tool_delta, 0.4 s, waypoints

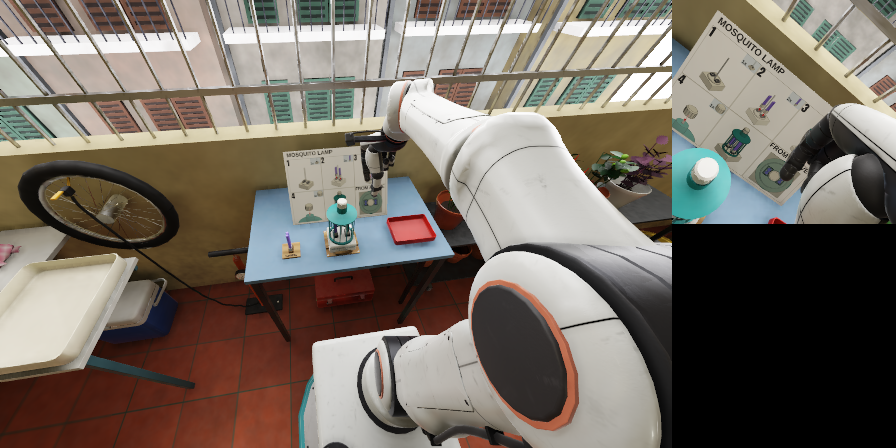R 107 436 550, 4 100 -6, -16 7 98, 35, tips 22 27 176, 21 106 178, 9 62 105, -14 57 93, -30 55 84. Base. Head -9 49. Camera 1615, 0 75 66, 100 0 0

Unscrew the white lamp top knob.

R574514516492503495502t500499500i500501500m500500501r500500500l500500501 B500500500 E500500
